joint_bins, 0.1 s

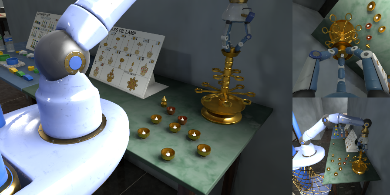R joints 8 48 -18 53 13 80 -128, 635 -170 277, 1 -1 -100, -27 96 -1, 22, tips 0 -17 146, 18 10 146, -16 10 146. Torso joints 588. Base. Camera -232 -447 500, 71 54 -44, 61 -80 0

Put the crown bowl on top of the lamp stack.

128 128 128 128 128 128 128 28 128 119 132 141 135 135 115 134 134 128 128 128 128
